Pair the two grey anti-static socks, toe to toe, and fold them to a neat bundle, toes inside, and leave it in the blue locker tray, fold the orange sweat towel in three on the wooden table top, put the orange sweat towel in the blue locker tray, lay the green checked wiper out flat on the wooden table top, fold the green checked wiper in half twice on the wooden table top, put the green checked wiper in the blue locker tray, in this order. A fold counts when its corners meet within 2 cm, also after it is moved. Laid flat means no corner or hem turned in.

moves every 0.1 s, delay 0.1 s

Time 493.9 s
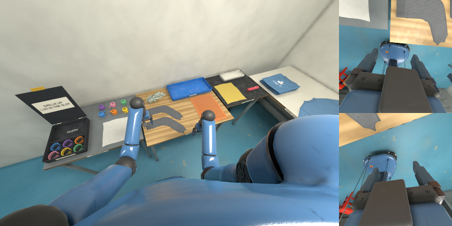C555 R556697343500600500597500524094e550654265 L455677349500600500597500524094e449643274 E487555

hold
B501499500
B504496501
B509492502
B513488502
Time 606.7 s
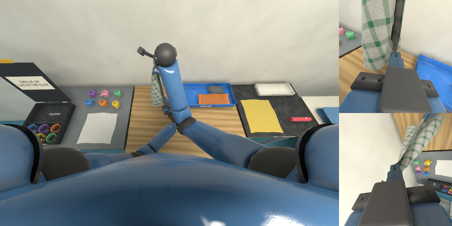C563 R482609373477577560477555420002e521628298 L489673370461515591592500540002e458650259 E500563

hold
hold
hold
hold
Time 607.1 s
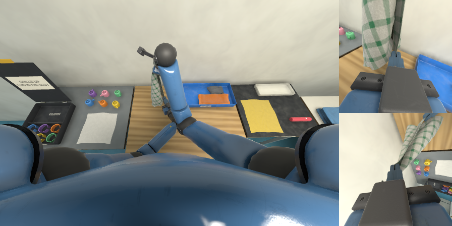C563 R482609373477577560477555420002e521628298 L489673370461515591592500540002e458650259 E500563

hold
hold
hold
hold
R498501514499503500500 L495494496499500499500
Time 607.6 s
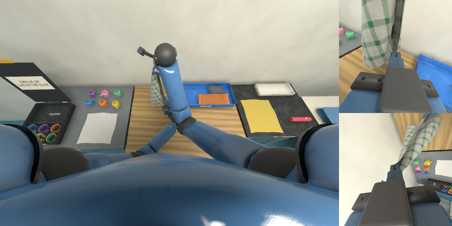C563 R482609373477577560477555420002e521628298 L489673370461515591592500540002e458650259 E500563

R496502529497505500500 L489488491498500498500
R494503537496507499500 L482483487497500498500
R491504538496508499500 L476480486494501499500
R489503530496507500500 L470480485488502501500
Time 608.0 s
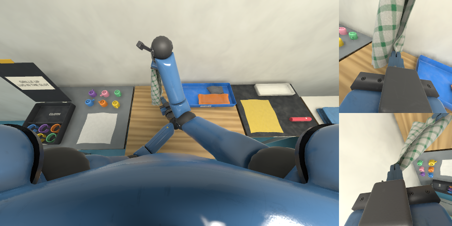C563 R480611386483580557471551419002e518620306 L483667365462520590592499539002e451651251 E500563

R488503521497506500500 L467480484483504503500
R487504515498505500500 L466479485481505503500
R486505512499505500500 L465479486481506503500
R487507509498504500500 L465480487483508504500
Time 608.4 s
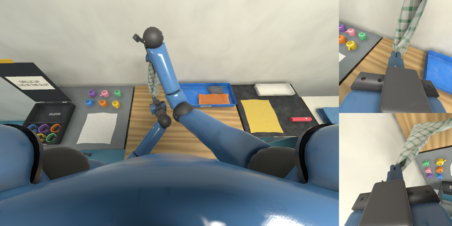C563 R475613395488583555464548420002e514613310 L469658359467542584594511532002e445651243 E500563

R487510507498504500500 L465480489485510505500
R486512506498504500500 L464480490486512505500
R485514504498504500500 L464481490486513505500
R486516503499504500500 L463482490486513505500
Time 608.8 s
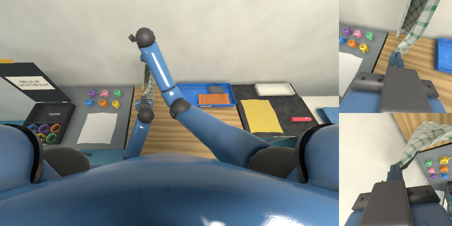C563 R469618398492585552459545421002e511609311 L453650353477559577597522512002e445651240 E500563

R486517501499504499500 L463482491487514506500
R485519500499504499500 L462484492489516507500
R485520500499504500500 L461486492491518507500
R484522500498503500500 L460487492492518507500
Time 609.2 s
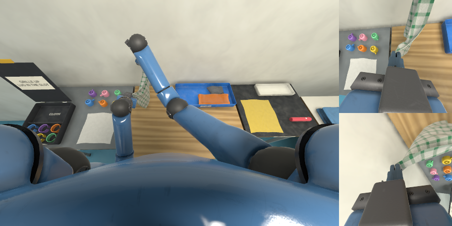C563 R463625399496586552455545422002e508608310 L438643350487570570595529489002e446652246 E500563

R484521499498503500500 L461487493492518507500
R487518499499503500500 L466489494493516507500
R490515499500502500500 L474492496495512505500
R495508499500501500500 L486495498497507503500
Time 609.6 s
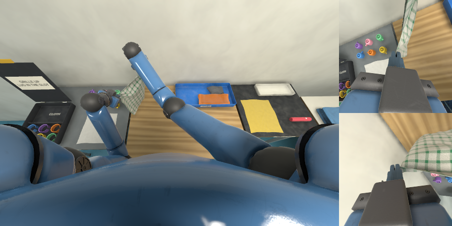C563 R456635398499587550452543424002e505605309 L420637346498577563584536459002e441650260 E500563

L496498499
hold
R501499500
hold
